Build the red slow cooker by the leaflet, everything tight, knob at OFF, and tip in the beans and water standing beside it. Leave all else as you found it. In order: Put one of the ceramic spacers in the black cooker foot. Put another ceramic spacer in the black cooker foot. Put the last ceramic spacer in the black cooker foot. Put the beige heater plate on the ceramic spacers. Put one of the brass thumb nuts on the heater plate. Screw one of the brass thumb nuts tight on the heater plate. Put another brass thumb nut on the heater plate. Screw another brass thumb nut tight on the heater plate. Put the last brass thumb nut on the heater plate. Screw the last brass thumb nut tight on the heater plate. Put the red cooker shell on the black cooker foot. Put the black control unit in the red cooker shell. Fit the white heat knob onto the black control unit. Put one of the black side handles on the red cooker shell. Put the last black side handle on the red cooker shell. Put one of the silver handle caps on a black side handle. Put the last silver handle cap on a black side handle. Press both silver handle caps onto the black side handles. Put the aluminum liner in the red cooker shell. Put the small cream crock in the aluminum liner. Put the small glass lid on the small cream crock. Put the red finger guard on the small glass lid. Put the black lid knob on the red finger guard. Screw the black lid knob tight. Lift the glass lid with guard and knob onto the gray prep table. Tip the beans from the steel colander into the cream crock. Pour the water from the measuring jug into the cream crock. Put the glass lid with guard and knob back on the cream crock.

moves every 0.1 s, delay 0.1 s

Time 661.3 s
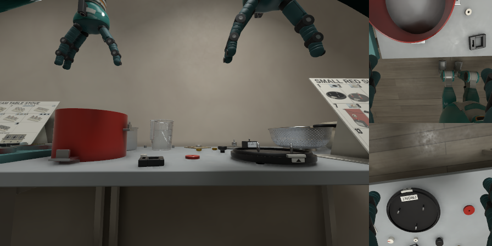C495 R537462308501600500400501507126t500425646i512574647m488574647e602429282 L436451340500600500600500494126t500575645i512426647m488426647e396427287 E504495

hold
R500498500 L500498500
R500495499e499502505 L500494499e500495499
R500489499e499501508 L500489499e500489498
R500485499e498497508 L500484499e501484497
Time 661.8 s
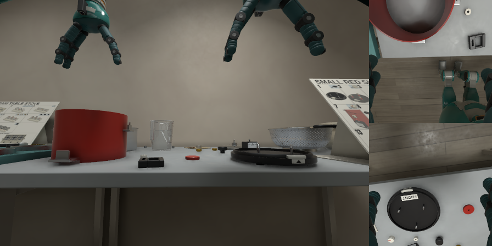C495 R537462308501600500400501507126t500425646i512574647m488574647e602431282 L436450339500600500600500494126t500575645i512426647m488426647e396428287 E504495

R500481500e497492506 L500481500e502481497
R500477500e496489505 L500476500501500500500e503478498
R500473500e495486505 L500472500e505477498
R500475500501500500500e496485503 L500475500e504478498
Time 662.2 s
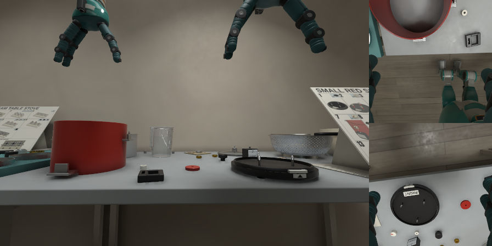C495 R537460308500600501400500507126t500425646i512574647m488574647e600435285 L436448339500600501600500494126t500575645i512426647m488426647e398426285 E504495

R500479500e497485501 L500479500e503479498
R500480500e497484501 L500480500e503479498
R500480500e498483500 L500481500e502480498
R500479500e498480498 L500479500e502479498
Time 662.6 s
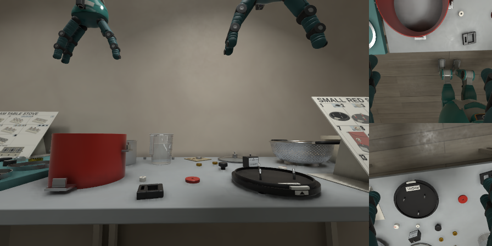C495 R537459307500600501400500507126t500425646i512574647m488574647e599437285 L436448338500600501600500494126t500575645i512426647m488426647e398426284 E504495

R500478499e498478497 L500477499e503478498
R500479499e498479497 L500478499e502479498
R500478500e498478497 L500478499e502478498
R500477500e498477496 L500478500e502478498
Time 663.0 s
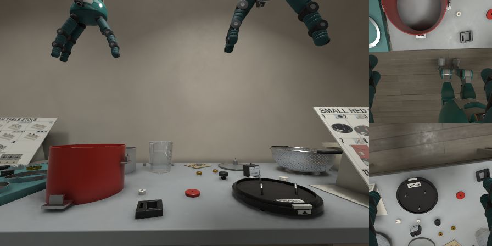C495 R537458306500600501400500507126t500425646i512574647m488574647e598438283 L436447337500600501600500494126t500575645i512426647m488426647e399426282 E504495

R500477499e499476495 L501476500501500500500e503477497
R500477499501500500500e499476495 L501476499e503477497
R500477499e498478495 L500477499e503477497
R500479500e498479496 L499479500e502479497
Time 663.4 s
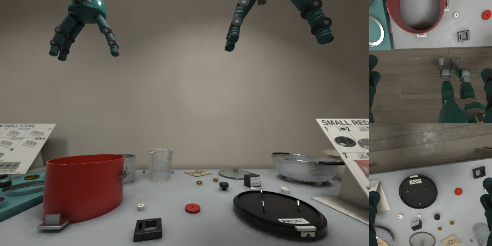C495 R537458304500600502400500507126t500425646i512574647m488574647e598438280 L436447335500600502600500494126t500575645i512426647m488426647e401427280 E504495

R500479500e498479495 L500479500e503479497
R500479499e498478494 L500479499e503479497
R501478499e498477493 L500477499e504477496
R500479500e497478492 L500478500e505478496
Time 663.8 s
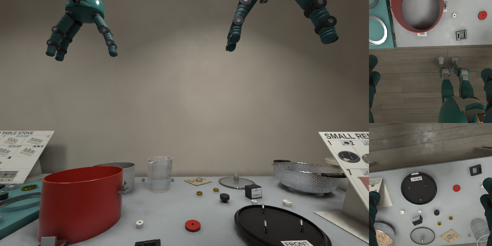C495 R536460302500600502400500507126t500425646i512574647m488574647e597440276 L436449334500600502600500494126t500575645i512426647m488426647e402428277 E504495

R500479500e496477491 L501479500e506478496
R500483501e497479489 L500484501e507480495
R500488502e496481488 L500488502e509481494
R501494502499500500500e497488492 L500494503499500500500e510489496
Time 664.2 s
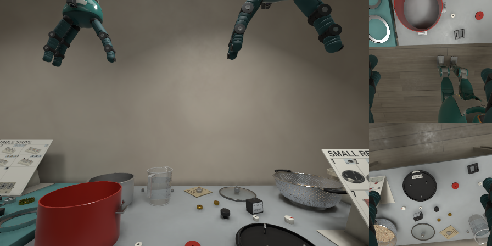C495 R536466301500600502400500507126t500425646i512574647m488574647e595443270 L436455332500600501600500494126t500575645i512426647m488426647e406432273 E504495

R501499503499500500500 L501500504e507494500
R501505504 L500507504e502502504
R500499502500500500500 L500500502500500500500
hold
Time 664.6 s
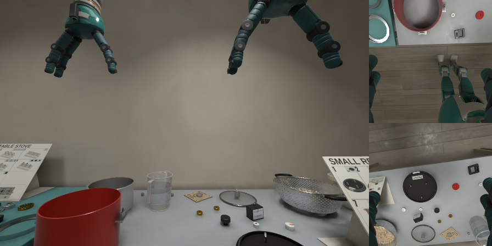C495 R537470303500600500400500507126t500425646i512574647m488574647e594445269 L436459334500600500600500494126t500575645i512426647m488426647e407433273 E504495

hold
hold
E500527
hold
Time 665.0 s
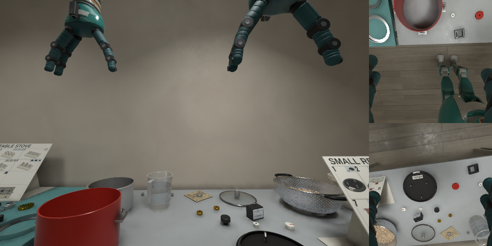C495 R537469302500600500400500507126t500425646i512574647m488574647e594445269 L436458334500600500600500494126t500575645i512426647m488426647e407433274 E504495

hold
hold
L500498499
hold
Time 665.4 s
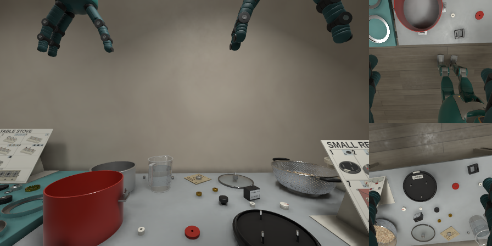C500 R537467302500600500400500507126t500425646i512574647m488574647e594443268 L436456333500600500600500494126t500575645i512426647m488426647e407431273 E504500

R504502500500502500500 L498503498500492500500e496497496
R511507500500504500500e511497491 L494511495500478500500e489493488
R522513500500508500500e520493482 L491518493500466500500e483494485
R531517500501512500500e527490473 L489520491500459500500e479498486
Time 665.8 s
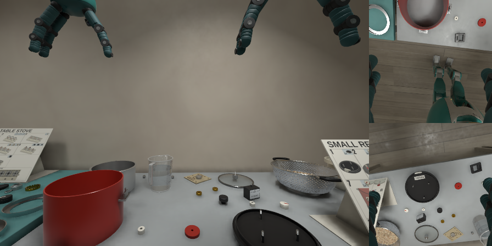C500 R541470302501600500401500513126t500425646i512574647m488574647e599442264 L433460331500600500597500522126t500575645i512426647m488426647e403430268 E504500

R538524500500514500500e530497473 L489524492500457500500e480503488
R542525501500515500500e530506476 L488523492500456500500
R543526501500516500500e529512478 L488523492500456500500
R543527501500517500500e526512478 L488523491500455500500
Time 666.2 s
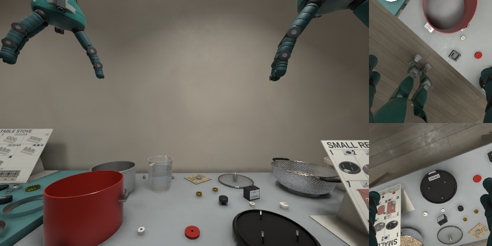C500 R559481302500600500406500535126t500425646i512574647m488574647e612443254 L428471328500600500564500577126t500575645i512426647m488426647e395431264 E504500

R543526501500516500500 L489522491500455500500
R544526501500516500500 L489522491500455500500
R544527501500516500500 L488525492500455500500
R543526501500516500500 L488524492500456500500
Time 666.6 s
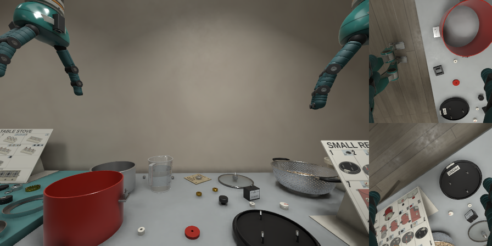C500 R577493303500600500417500556126t500425646i512574647m488574647e621449244 L424481324500600500503500600126t500575645i512426647m488426647e388433259 E504500

R541525501500516499500 L488523492500455500500
R538524500500514499500 L488523492500455500500
R532520500500512500500 L488524492500455500500
R523514500500509500500 L489524492500456500500
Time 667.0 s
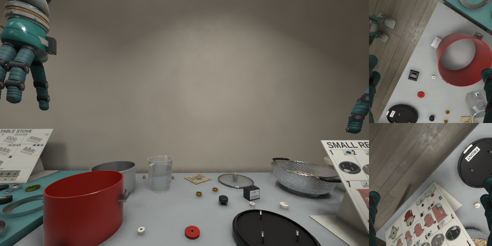C500 R592502303500600500429500571126t500425646i512574647m488574647e626453238 L419490321500600500448500585126t500575645i512426647m488426647e384436256 E504500

R513508501501505499500 L489523492500455500500
L488523492500455500500e491504490
R501500500500500500500 L489521492500459499500e491504490
R500499500 L491518493500465499500e492504491
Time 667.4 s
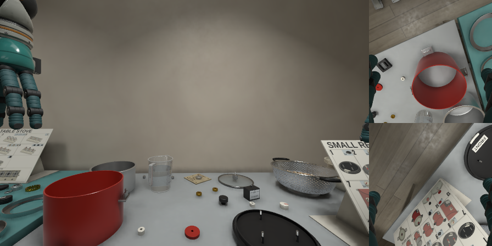C500 R597505303500600500434500575126t500425646i512574647m488574647e628454235 L414500318500600500407499536126t500575645i512426647m488426647e380438252 E504500

L493513495500475500500
L497506498500488500500
hold
hold
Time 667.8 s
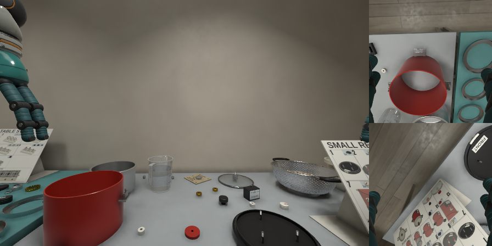C500 R597505303500600500434500575126t500425646i512574647m488574647e628454235 L412505316500600500400500507126t500575645i512426647m488426647e377440250 E504500

hold
E499509
E496533
E492564
E488589
E487597
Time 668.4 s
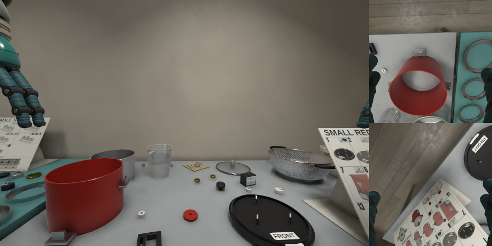C507 R596502304500600500433500574126t500425646i512574647m488574647e628451237 L411502314500600500400500506126t500575645i512426647m488426647e377437248 E503506

E489584
E493553
hold
hold
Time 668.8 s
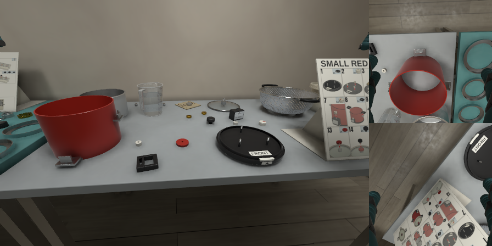C527 R592494309500600500430500571126t500425646i512574647m488574647e627443243 L407493310500600500400500501126t500575645i512426647m488426647e376428242 E500527

hold
hold
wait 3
B501498500
B503495501
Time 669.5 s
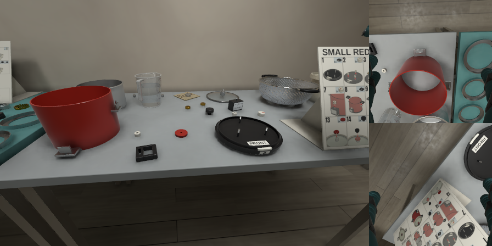C529 R591493310500600500429500571126t500425646i512574647m488574647e627442244 L406493310500600500400500500126t500575645i512426647m488426647e376428242 E500529

B506491501
B508487502
B510483502
B512480503
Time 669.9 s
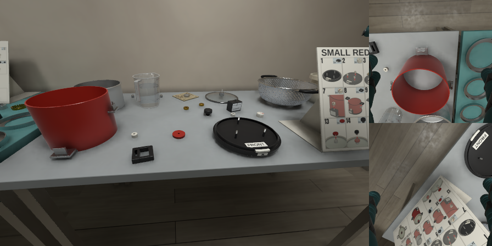C529 R591493310500600500429500571126t500425646i512574647m488574647e628442245 L406493310500600500400500500126t500575645i512426647m488426647e377428242 E500529

B514477503
B515474503
B517472503
B518470504
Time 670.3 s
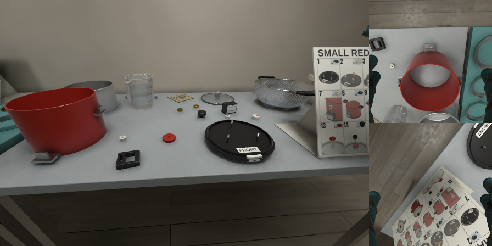C529 R591493310500600500429500571126t500425646i512574647m488574647e627442244 L406493310500600500400500500126t500575645i512426647m488426647e376428241 E500529

B520467505
B521465505
B522463505
B523462505
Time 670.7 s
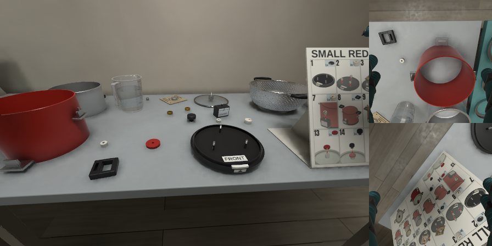C529 R591493310500600500429500571126t500425646i512574647m488574647e627442244 L406493310500600501400500500126t500575645i512426647m488426647e376428242 E500529

B523462505
B524461505
B524460505
B524461505
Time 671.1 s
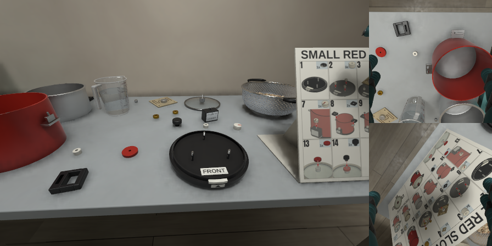C529 R591493310500600500429500571126t500425646i512574647m488574647e629442245 L406493310500600500400500500126t500575645i512426647m488426647e378428243 E500529

B523461505
B523462505
B522463505
B521465505
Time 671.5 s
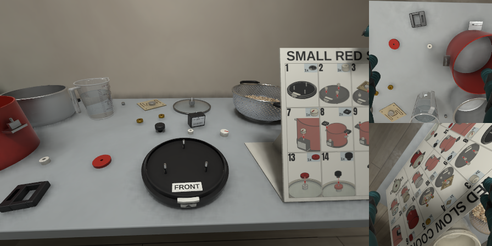C529 R591493310500600500429500571126t500425646i512574647m488574647e629442245 L406493310500600500400500500126t500575645i512426647m488426647e378428242 E500529

B520466505
B520468504
B518471504
B516474503
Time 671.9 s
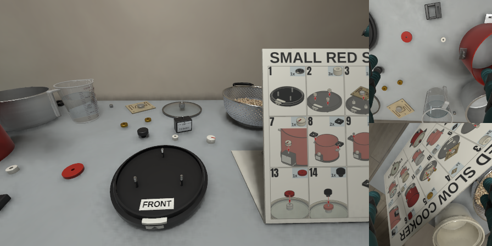C529 R591493310500600500429500571126t500425646i512574647m488574647e627442244 L406493310500600500400500500126t500575645i512426647m488426647e376428241 E500529

B514476503
B512479503
B510483503
B508486502
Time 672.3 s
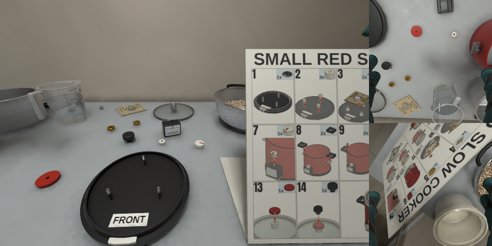C529 R591493310500600500429500571126t500425646i512574647m488574647e627442244 L406493310500600500400500500126t500575645i512426647m488426647e377428242 E500529

B506490501
B504493501
hold
hold
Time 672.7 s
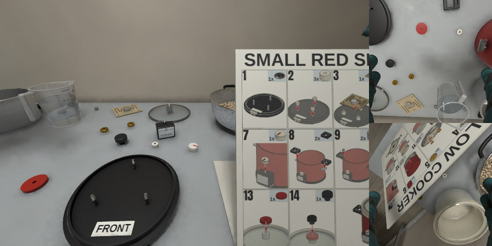C529 R591493310500600500429500571126t500425646i512574647m488574647e627442244 L406493310500600500400500500126t500575645i512426647m488426647e376427241 E500529

hold
hold
hold
hold
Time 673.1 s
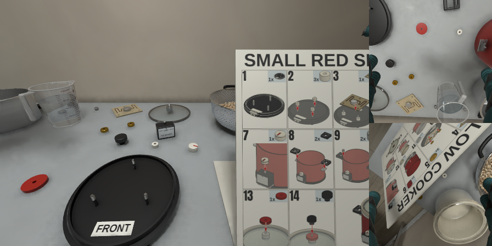C529 R591493310500600500429500571126t500425646i512574647m488574647e627442244 L406493310500600500400500500126t500575645i512426647m488426647e376428242 E500529

L496509499500498500500t500493500i500507500m500507500
L490519498500496500500t500488500i500512500m500512500
L484531497500493499500t500489500i500511500m500511500
L481539496500491499500t500491500i500511500m500511500
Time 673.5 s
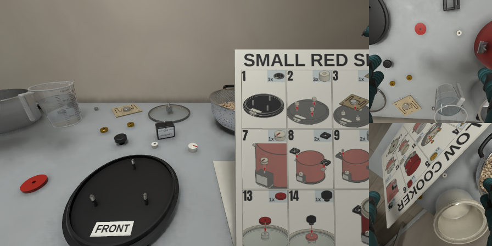C529 R591493310500600500429500571126t500425646i512574647m488574647e627442244 L404498309500600500400500496114t500566646i512435647m488435647e374430241 E500529

L478546496500490499500t500493500i500511500m500511500
L475551496501489499500t500494500i500511500m500511500
L474553495501488499500t500494500i500511500m500511500
L474552495500488499500t500494500i500511500m500511500
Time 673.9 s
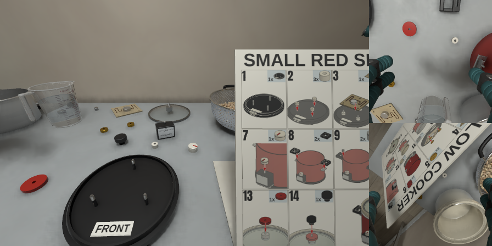C529 R591493310500600500429500571126t500425646i512574647m488574647e627442244 L393519307502600501402502481092t500557646i512448647m488448647e370437239 E500529

L474552495500488499500t500493500i500511500m500511500
L475552495501488500500t500492500i500511500m500511500
L477548495501489500500t500491500i500512500m500512500e496521505
L481541496500491499500t500491500i500512500m500512500
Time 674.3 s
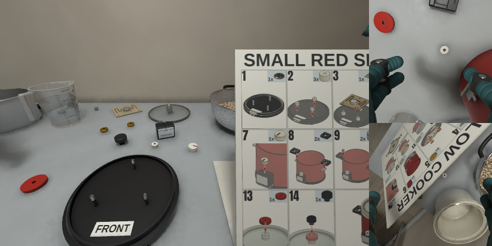C529 R591493310500600500429500571126t500425646i512574647m488574647e627442244 L384538305502600501406503466074t500550646i512459647m488459647e369442241 E500529

L487531497500494499500t500491500i500512500m500512500
L494521499t500491500i500507500m500507500
L498511500t500489500i500506500m500506500
Lt500488500i500504500m500504500
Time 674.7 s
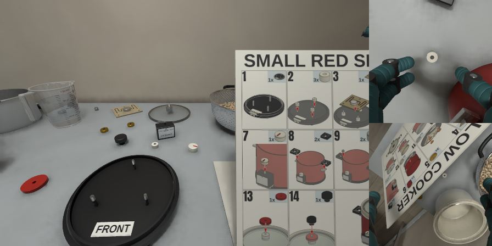C529 R591493310500600500429500571126t500425646i512574647m488574647e627442244 L378553304503600501410503457050t500539646i512473647m488473647e369449244 E500529

Li500501500m500501500
Lt500492498i500508498m500508498
L500501500t500495500i500501500m500501500
L500507499t500491497i500506498m500506498
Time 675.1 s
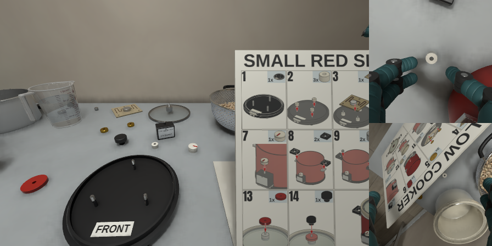C529 R591493310500600500429500571126t500425646i512574647m488574647e627442244 L378554304503600501410503457034t500527646i512477647m488477647e369450244 E500529

L499514498t500499500i500498500m500498500
L499519498
L499520499i500497501m500497501
L500518499
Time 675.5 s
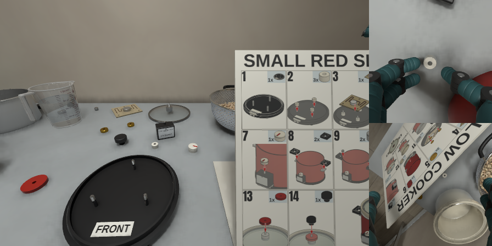C529 R591493310500600500429500571126t500425646i512574647m488574647e627442244 L378560303503600501410503457028t500524645i512478646m488478646e370453247 E500529

L500515500
L500510500
L501506500
L501506500500500500500
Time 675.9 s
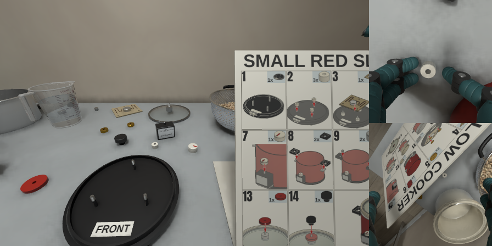C529 R591493310500600500429500571126t500425646i512574647m488574647e627442244 L377564303503600501410503457029t500524645i512477646m488477646e370455249 E500529

Lt500501501
Lt500501502
Lt500501501i500501500m500501500
Lt500496500i500505499m500505499
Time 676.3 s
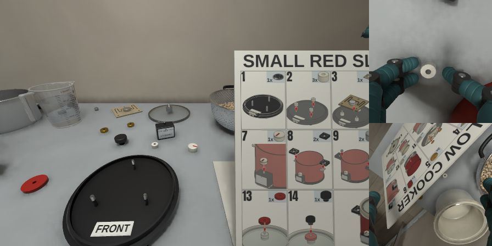C529 R591493310500600500429500571126t500425646i512574647m488574647e627442244 L377564303502600501410502457029t500524645i512477646m488477646e370455249 E500529

L501503498t500500501i500500501m500500501
L502499498t500498501i500503500m500503500
L502499498t500492501i500504500m500504500
Lt500496501i500505500m500505500
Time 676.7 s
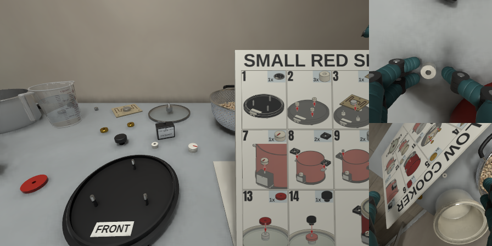C529 R591493310500600500429500571126t500425646i512574647m488574647e627442244 L378564302502600501410502457024t500521645i512480647m488480647e370454248 E500529

L501500499t500495500i500505500m500505500
Li500502500m500502500
Lt500493497i500505498m500505498
Lt500484494i500511496m500511496
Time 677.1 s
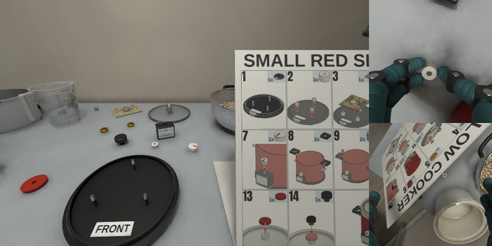C529 R591493310500600500429500571126t500425646i512574647m488574647e627442244 L378564302503600501410503457014t500516645i512485646m488484646e370454248 E500529

Lt500477489i500517493m500518493
Lt500478489i500516494m500520492
Lt500484493i500508498m500518493
Lt500491496i500500501m500513495
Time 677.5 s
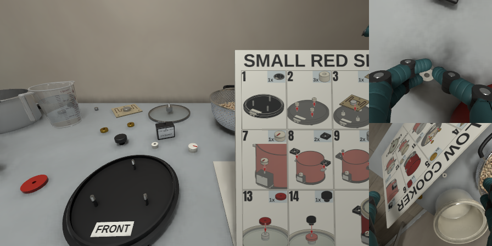C529 R591493310500600500429500571126t500425646i512574647m488574647e627442244 L378564302503600501410503457005t500511643i512494644m488483647e370454248 E500529

Lt500493497i500497501m500512496
Lt500495498i500496501m500510496
Lt500496499i500498501m500507498
Lt500499499i500500501m500503499
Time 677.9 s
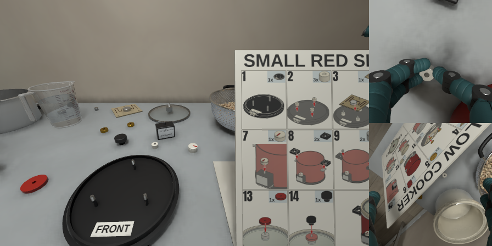C529 R591493310500600500429500571126t500425646i512574647m488574647e627442244 L378564302503600501410503457007t500511644i512491645m488483647e370454248 E500529

Lt500501500i500501500m500499500
Lt500502500i500499500m500498500
Lt500503500i500497500m500497500
Lt500504500i500495500m500496500
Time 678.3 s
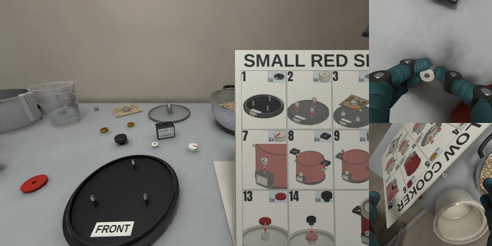C529 R591493310500600500429500571126t500425646i512574647m488574647e627442244 L378564302503600501410503457010t500513644i512492645m488481647e370454248 E500529

Lt500508500i500488501m500494499
Lt500508501i500489502m500497500
Li500491502m500499500
Lt500503501i500495501
